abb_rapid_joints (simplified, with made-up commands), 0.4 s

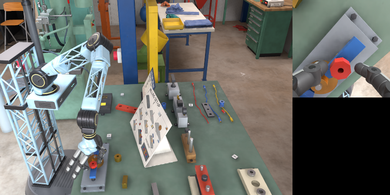R joints 4 58 -64 100 57 60 41, 525 -503 94, -3 -5 -100, -63 -77 6, 48, tips 0 -37 176, 30 124 157, 0 35 178, -30 125 157. Torso joints 558. Base. Camera 961 -1431 1103, -13 84 -53, 99 14 -2
MoveAbsJ [4.3,58.2,-63.7,100.2,57.1,59.6,41.2], v10, fine, tool0;
g_MoveTo 48.2;
Set_thumb [0.0,-36.6,175.7];
Set_index [30.3,124.4,157.0];
Set_middle [0.0,34.9,177.7];
Set_ring [-30.3,124.7,156.9];
Set_torso [558.3];
Set_base [0.0,0.0,0.0];

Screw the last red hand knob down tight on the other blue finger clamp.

MoveAbsJ [8.1,51.6,-55.6,102.0,51.6,52.1,1.9], v100, fine, tool0;
g_MoveTo 48.6;
Set_thumb [0.0,-36.3,175.6];
Set_index [30.3,123.8,157.5];
Set_middle [0.0,35.0,177.6];
Set_ring [-30.3,124.6,157.0];
Set_torso [557.0];
